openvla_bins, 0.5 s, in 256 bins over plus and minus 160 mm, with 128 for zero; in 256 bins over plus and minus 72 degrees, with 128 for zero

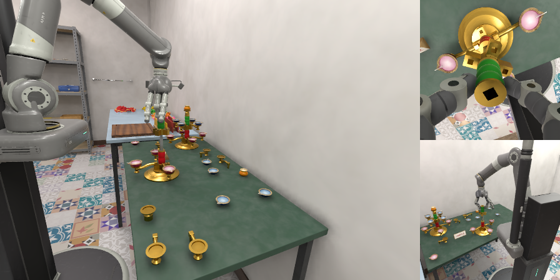R -224 -109 923, -5 97 24, -4 24 -97, 26, tips 0 -26 175, 30 107 171, 0 23 178, -30 98 175. Base. Camera 455, 5 -96 -28

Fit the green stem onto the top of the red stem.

126 170 140 128 124 126 18 128 128 128 128 128 128 128 128 128 128 128 128 128 128 128
